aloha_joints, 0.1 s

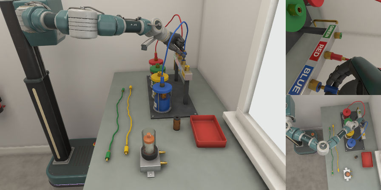R joints 90 39 -101 79 68 -27 -38, 752 -127 1042, 71 -26 -65, 26 96 -9, 10, tips 17 33 124, 24 59 125, 7 58 125, -10 43 56, -22 41 51. Torso joints 753. Base. Camera 538 -1080 1356, 0 87 -49, 100 -2 -5
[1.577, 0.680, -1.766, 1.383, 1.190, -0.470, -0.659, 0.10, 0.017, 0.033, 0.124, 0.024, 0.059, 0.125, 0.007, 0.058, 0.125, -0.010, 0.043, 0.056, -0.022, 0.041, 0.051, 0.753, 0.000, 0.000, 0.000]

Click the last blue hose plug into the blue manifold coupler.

[1.570, 0.682, -1.769, 1.382, 1.194, -0.468, -0.667, 0.00, 0.018, 0.058, 0.114, 0.020, 0.043, 0.119, 0.006, 0.047, 0.120, -0.010, 0.042, 0.056, -0.022, 0.041, 0.050, 0.753, 0.000, 0.000, 0.000]
